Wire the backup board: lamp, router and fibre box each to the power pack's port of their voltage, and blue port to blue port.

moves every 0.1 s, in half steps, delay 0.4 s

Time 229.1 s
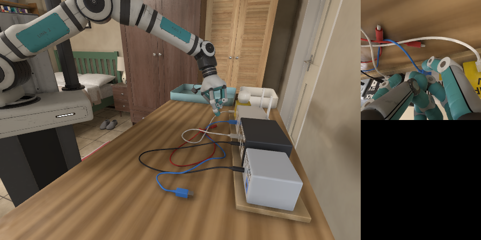C523 R541564419526589464596471498024t500532589i516495647m497488624r509486607l457486647e433472412

R484536498
R490532499
R496524496
R503512488
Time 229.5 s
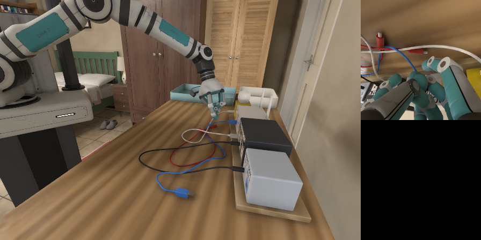C523 R539569418526589463596471498024t500532588i516495647m497488624r509487607l457486647e433472412

R505502475
R505496469
R505496467
R501496468
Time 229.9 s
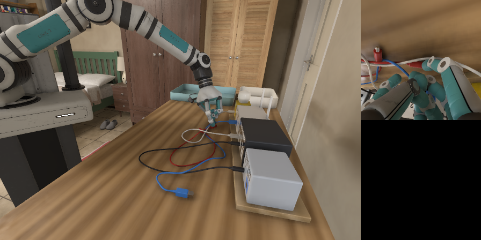C523 R538575417526589463596471498024t500532589i516495647m497488624r509486607l457486647e434473412

R499498468
R495498470
R493498475
R496498484
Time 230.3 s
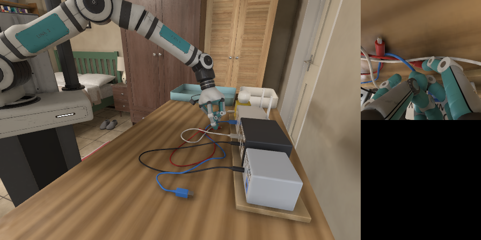C523 R539575411526589464596471498024t500532589i516495647m497488624r509486607l457486647e434473410

R497498494500502500500
hold
hold
hold
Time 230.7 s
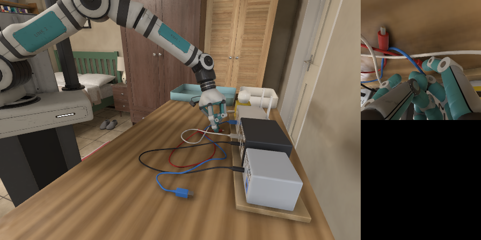C523 R539575406526589464596471498024t500532588i516495647m497488624r509487607l457486647e434471407

hold
R497498494
R499498488
R501498486
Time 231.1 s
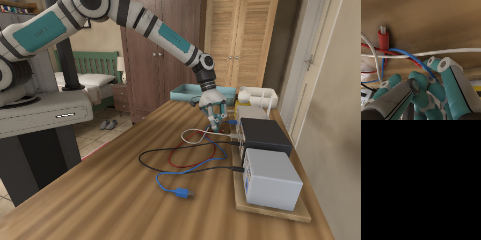C523 R539575405526589463596471497025t500532589i516495647m497488624r509486607l457486647e434471407

R501498492
R501492508
R500486524
R500478536
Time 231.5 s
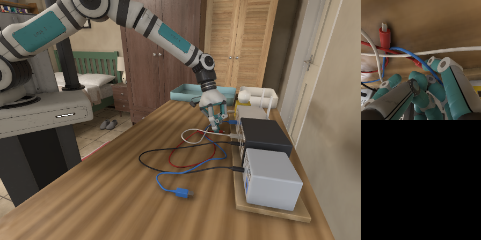C523 R539575404526589463596471497024t500532588i516495647m497488624r509487607l457486647e434471406

R500472538
R501464532
R500458522502500498500
R498460504510498495500
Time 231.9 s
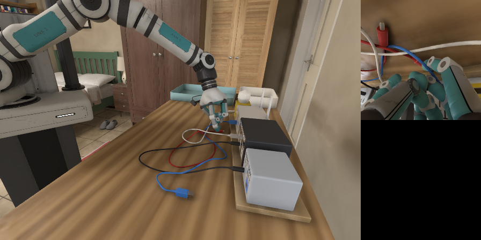C523 R540573406526589463596471497025t500532589i516495647m497488624r509486607l457486647e434471407

R495468488519496494500
R494484477527494491500
R493496471529494489500
R493504469529494489500
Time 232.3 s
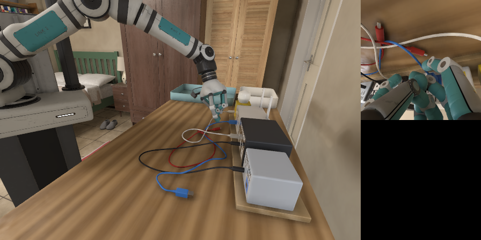C523 R540567412526589464596471497024t500532588i516495647m497488624r509487607l457486647e433470409

R493508471525494491500
R494508477519496494500
R494504484514498495500
hold
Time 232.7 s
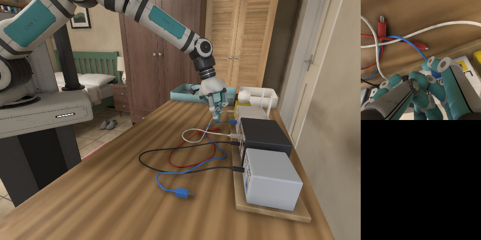C523 R539564408534592483593465495024t500532589i516495647m497488624r509486607l457486647e428462402

R498498498
hold
hold
Rl511504500
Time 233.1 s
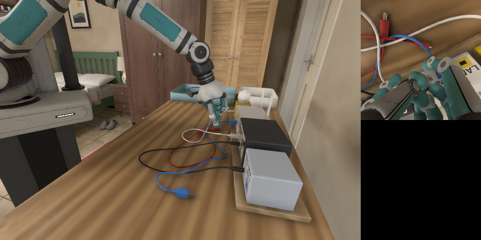C523 R539566404539592496592461492024t500532588i516495647m497488624r509487607l457486647e426458397

Rl508503502
Rl508503502
Rl508503502
Rl508503501
Rl510503500
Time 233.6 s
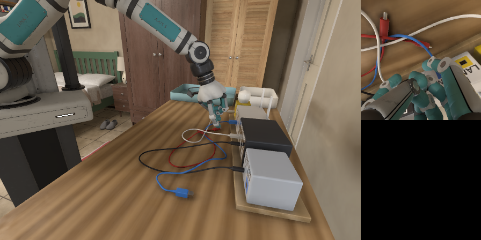C523 R539566404539592496592461492024t500532589i516495647m497488624r509486607l458486647e425458396

Rl512504498
Rl512504497
hold
hold
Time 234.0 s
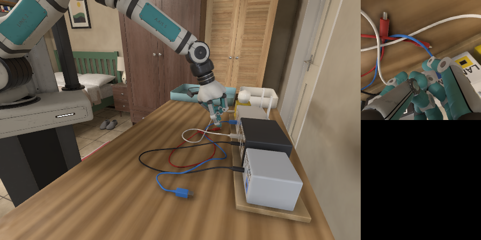C523 R539565404539592496592461492024t500532588i516495647m497488624r509487607l470490649e425458396

R494500501500484500500
R492504501500468498500l501500500
R490506503500462498500
R490506505500464500500
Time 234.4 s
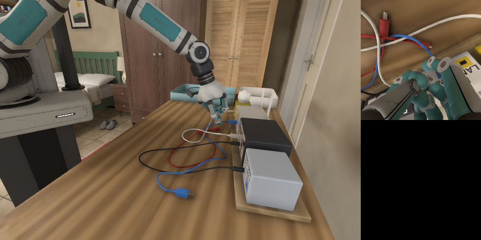C523 R539565404539592496592461492024t500532589i516495647m497488624r509486607l483495647e425458396

R490508503500464500500
R490512503500464500500
R492510503498470500500
R494508503498476500500
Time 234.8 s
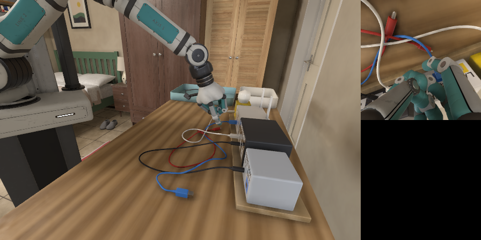C523 R538567404539592503591461509024t500532589i516495647m497488624r509486607l484495647e425457395

R494512505500484500500
R493518507
R495522513500498500500
R500520518
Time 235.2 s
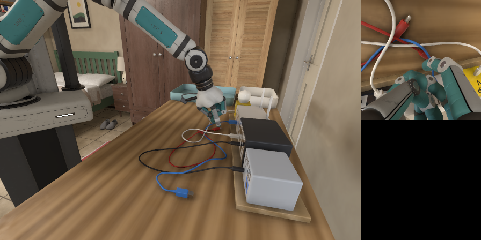C523 R537569405537592512586461532024t500532588i516495647m497488624r509487607l484495647e426458393

R502520516
R499518510
R496512504
Ri504496502
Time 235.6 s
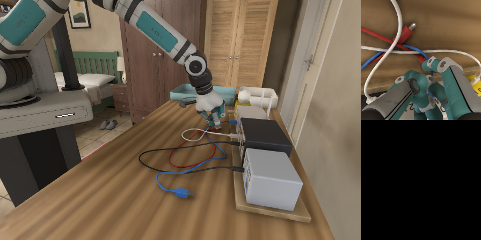C523 R536573407536592515584461538025t500532589i515496646m497488624r509486607l484495647e427460393

Ri507493505
Ri510490506
Ri508493501
Ri507494500
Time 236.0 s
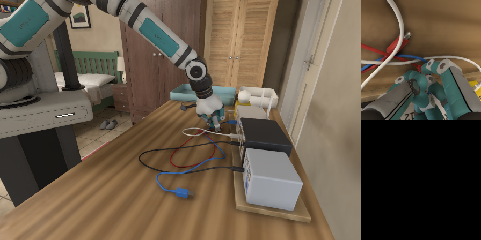C523 R537577409536592515584461538024t500532588i512498644m497488624r509487607l484495647e429462394

Ri508495500
Ri508497501
Ri505498503
Ri502498504
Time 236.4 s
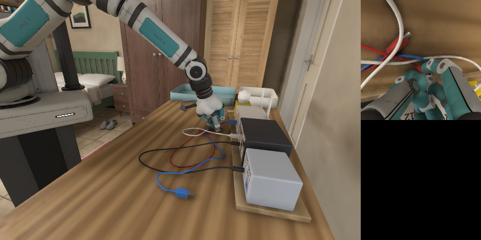C523 R537577409536592515584461538025t500532589i513497644m497488624r509486607l484495647e429462394

hold
Ri503497504
hold
Ri504497503
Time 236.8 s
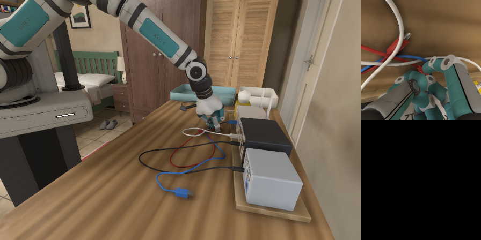C523 R537577409536592515584461538024t500532588i516497641m497488624r509487607l484495647e429462394

hold
hold
R501498492500514498500
R507498485502530500500
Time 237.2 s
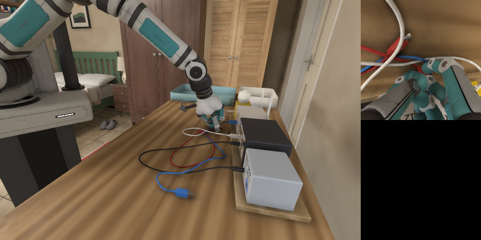C523 R536577409536592515584461538024t500532589i514498644m497488624r509486607l484495647e429462394

R508496481502536500500i504496503
R508498481500536500500i503496503
R508496481500534500500
R506498483500532500500i500498502
R503500488500524500500i498499500
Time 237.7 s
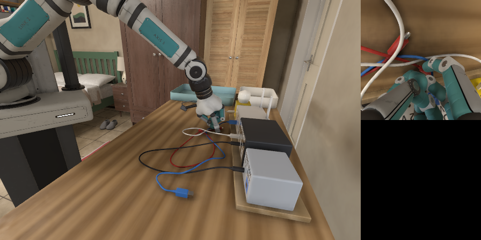C523 R537577408538592511587461529024t500532588i517496645m497488624r509487607l484495647e429462394

R499500492500516500500i496501498
R499500494500508500500i496502497
Ri496503497
Ri500501499
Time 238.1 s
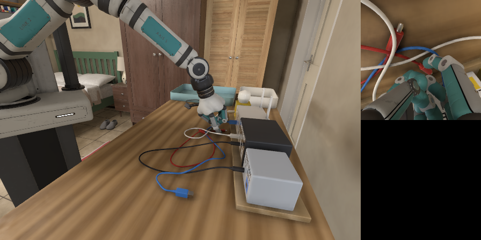C523 R539576404539592502592461506024t500532589i519493648m497488624r509486607l484495647e429462395

Ri502500501
Ri501500501
Ri500500501
hold
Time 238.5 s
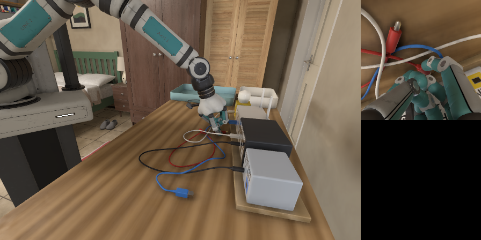C523 R540577402539592500592461499024t500532588i515495646m497488624r509487607l484495647e430463395

hold
hold
hold
hold
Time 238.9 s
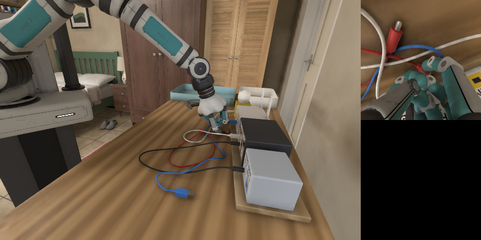C523 R540577402539592500592461499024t500532589i516495646m497488624r509487607l484495647e430463395

hold
hold
hold
R500500500496498498500
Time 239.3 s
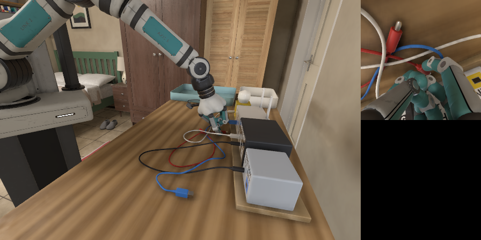C523 R540577402539592500592461499025t500532589i516495646m497488624r509486607l484495647e430463395

R504500502492498499500
R504500502492498499500
hold
R498498500500500500500i501499501
Ri501499502
Ri502498502
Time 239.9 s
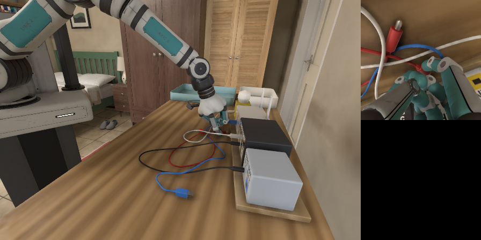C523 R540577402539592497592461501024t500532589i515495646m497488624r509486607l484495647e430463396

Ri502499501l508503499
Ri489503497l514504494
Ri485504493l515505493
Rl515505490
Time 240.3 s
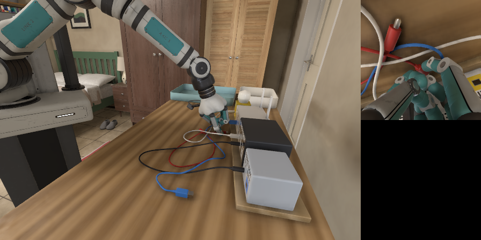C523 R541577402539592496592461502024t500532588i515495647m497488624r509487607l484495647e430464396

Rl517504488
Rl517502489
Rl515500490
hold
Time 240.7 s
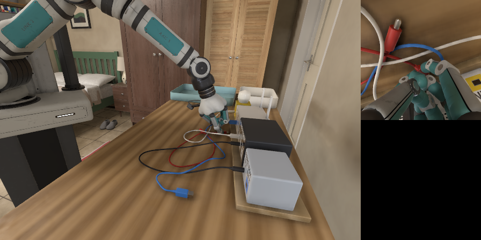C523 R541577402539592496592461502024t500532589i512497647m497488624r509486607l491499645e430464396

Rl514500491
Ri487502492
hold
hold
